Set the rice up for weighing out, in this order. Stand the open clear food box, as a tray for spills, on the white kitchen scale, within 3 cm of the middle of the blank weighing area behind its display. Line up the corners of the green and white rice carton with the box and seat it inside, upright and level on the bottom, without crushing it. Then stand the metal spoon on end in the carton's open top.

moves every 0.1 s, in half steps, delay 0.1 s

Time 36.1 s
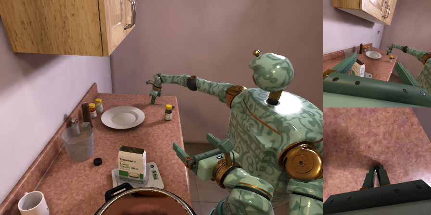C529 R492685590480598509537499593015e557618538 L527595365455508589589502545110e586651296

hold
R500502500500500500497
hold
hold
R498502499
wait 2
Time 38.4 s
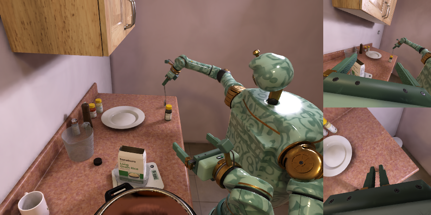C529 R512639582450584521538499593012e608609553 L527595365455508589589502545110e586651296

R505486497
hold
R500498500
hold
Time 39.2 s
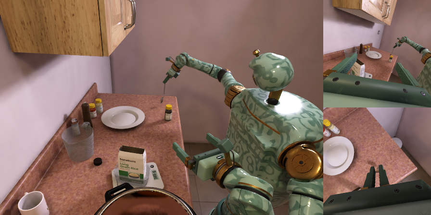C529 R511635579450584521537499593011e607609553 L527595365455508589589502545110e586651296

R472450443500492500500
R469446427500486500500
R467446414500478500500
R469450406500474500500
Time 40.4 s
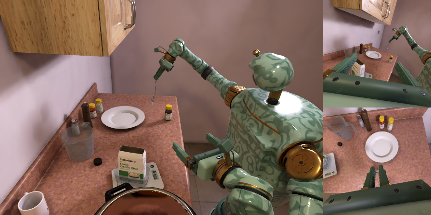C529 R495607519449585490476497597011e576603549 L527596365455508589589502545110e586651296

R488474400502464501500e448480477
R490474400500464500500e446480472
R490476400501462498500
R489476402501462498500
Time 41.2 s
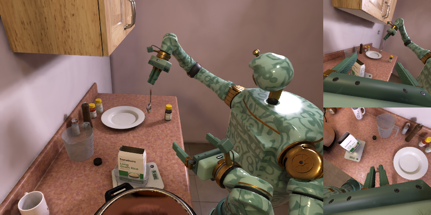C529 R490597474462586467428495569011e551595533 L527595365455508589589503545110e586651296

R494482395501464498500
R492482394501464498500
R492482393500464500500
R494484395500466500500
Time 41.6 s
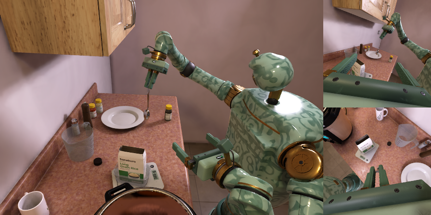C529 R489593451474587459412496547011e539589518 L527596365455508589589502545110e586651296

R494484393500468500500
R492486393500472500500
R492488394500474500500
R490490394500478500500
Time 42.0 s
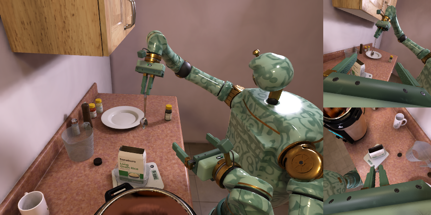C529 R487590426485588455403496525011e531584499 L527596365455508589589502545110e586651296

R489492398499484502500
R487496403499490502500
R487496416
R490498440
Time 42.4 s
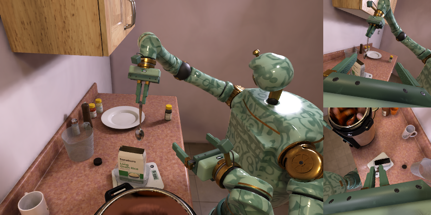C529 R484590405489588454401496516011e529579479 L527596365455508589589502545110e586651296

R494500467499500502500
R496498486
R499498497
hold
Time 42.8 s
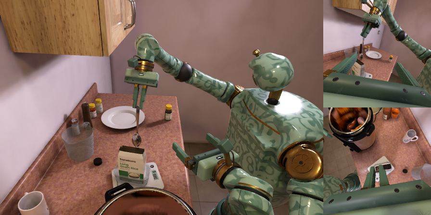C529 R483590400489588454401496516011e529579474 L527596365455508589589502545110e586651296

hold
R501510503
R501526504501500503500
R499542504
R499552502e487546521
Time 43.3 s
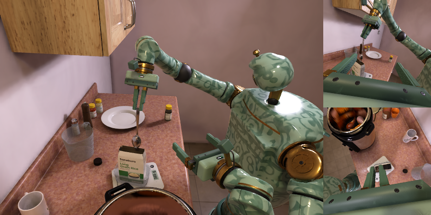C529 R483594401487588454401494516011e528583477 L527596365455508589589502545110e586651296

R501560503
R502566501
R501578503
R502586501
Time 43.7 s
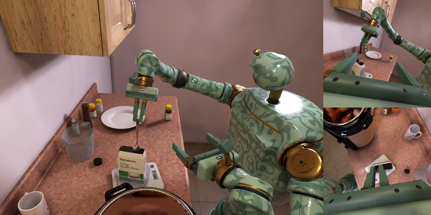C529 R483608401487588454401494516011e525594481 L527596365455508589589502545110e587650296

R500590500
R500584500
R502572501
R502558501
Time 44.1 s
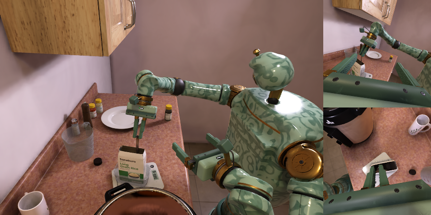C529 R483627401488588454401495516011e524606485 L527596365455508589589502545110e587650296

R502540501
R501524503
R501512503
R502502501
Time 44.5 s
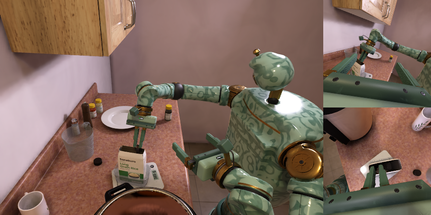C529 R483635401488588454401495516011e524610486 L527596365455508589589502545110e587650296

hold
R502498501499500502500
hold
hold
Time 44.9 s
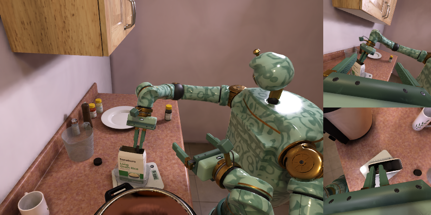C529 R483636401487588454402494516011e524610487 L527596365455508589589502545110e587650296

R500502500
R501504498
hold
hold
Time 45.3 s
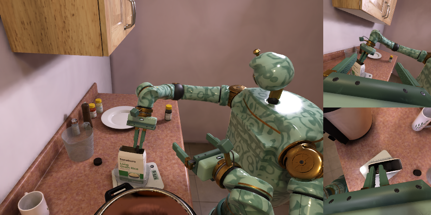C529 R483636401487588454402494516011e524610487 L527595365455508589589502545110e587650296

hold
R500504500502502501515
hold
R502504501501500498500
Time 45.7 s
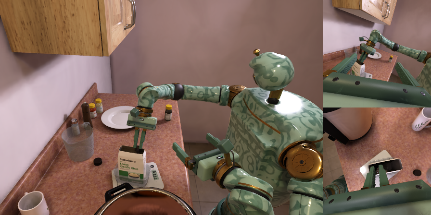C529 R483636401486588454402493517026e524610486 L527596365455508589589502545110e587650296

hold
R503494505
R503484511
R506468521e500490513
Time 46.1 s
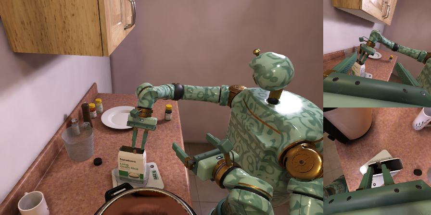C529 R483636402487588454402494517026e525610487 L527596365455508589589502545110e587650296

R511450531
R515442547
R519442560
R521452572
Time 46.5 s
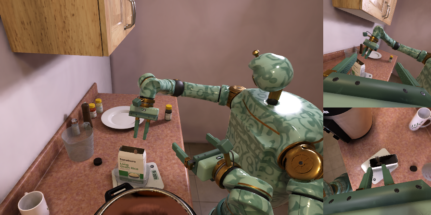C529 R485625410487588454402494517026e526604495 L527595365455508589589502545110e586651296

R524464577
R521478567
R513488544
R507494523
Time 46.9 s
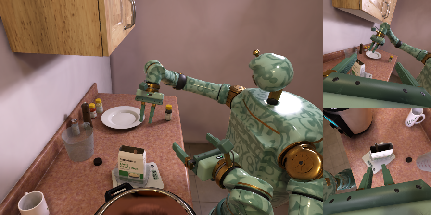C529 R490618425487588454402494517026e530602507 L527595365455508589589502545110e586651296

R504496508
R501498503
hold
hold
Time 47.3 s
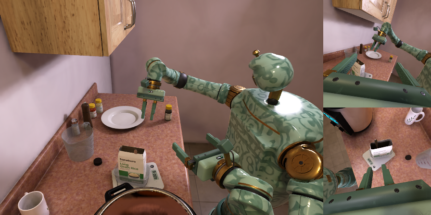C529 R490617427487588454402494517026e531602507 L527596365455508589589502545110e586651296

hold
hold
R501500498
hold
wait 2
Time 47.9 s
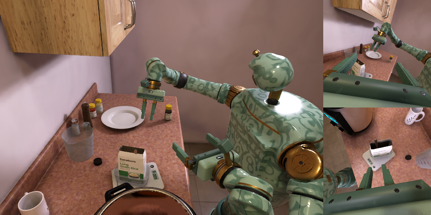C529 R490618426487588454402494517026e531602507 L527596365455508589589502545110e586651296

hold
R502500501
hold
hold
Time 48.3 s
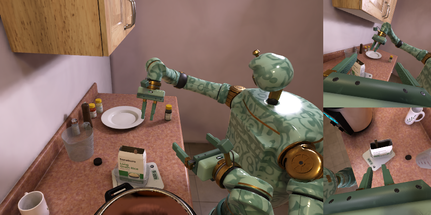C529 R490618426487588454402494517026e531602507 L527596365455508589589502545110e586651296

hold
hold
hold
hold
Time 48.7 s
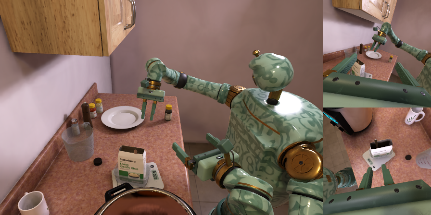C529 R490618426487588454402494517026e531602507 L527596365455508589589502545110e586651296

done
